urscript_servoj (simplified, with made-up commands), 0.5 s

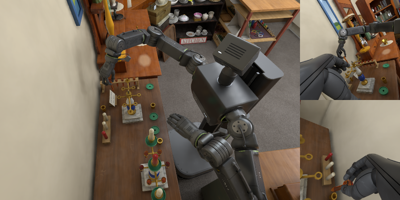R joints 109 57 -86 92 101 -72 0, 558 -240 287, 0 -1 -100, 79 61 0, 11, tips 13 27 104, 19 47 104, 5 53 105, -9 36 47, -19 35 43. L joints 56 69 -16 138 120 -63 12, 317 123 333, -2 -48 -88, -45 79 -42, 81, tips 13 10 103, 18 -89 104, 3 -90 105, -11 -90 102, -24 -88 86. Torso joints 605. Base. Camera 534 386 951, -17 -55 -81, -95 30 0
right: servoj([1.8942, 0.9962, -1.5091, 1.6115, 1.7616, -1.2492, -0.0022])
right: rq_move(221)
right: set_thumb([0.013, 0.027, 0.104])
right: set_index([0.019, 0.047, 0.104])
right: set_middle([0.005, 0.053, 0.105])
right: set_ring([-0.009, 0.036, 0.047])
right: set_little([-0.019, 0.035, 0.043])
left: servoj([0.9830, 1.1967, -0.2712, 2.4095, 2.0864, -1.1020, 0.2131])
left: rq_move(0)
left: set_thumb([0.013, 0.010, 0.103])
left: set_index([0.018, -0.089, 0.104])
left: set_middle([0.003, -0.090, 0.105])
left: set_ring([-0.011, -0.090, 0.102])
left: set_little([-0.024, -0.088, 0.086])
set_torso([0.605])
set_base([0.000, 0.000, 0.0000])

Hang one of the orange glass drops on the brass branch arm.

right: servoj([1.8851, 0.8454, -1.4624, 1.6877, 1.8669, -1.2383, -0.0647])
right: rq_move(254)
right: set_thumb([0.013, 0.037, 0.101])
right: set_index([0.019, 0.045, 0.104])
right: set_middle([0.005, 0.045, 0.102])
right: set_ring([-0.008, 0.037, 0.047])
right: set_little([-0.018, 0.035, 0.043])
left: servoj([0.9853, 1.1957, -0.2724, 2.4102, 2.0850, -1.1020, 0.2153])
set_base([0.000, 0.000, 0.0003])
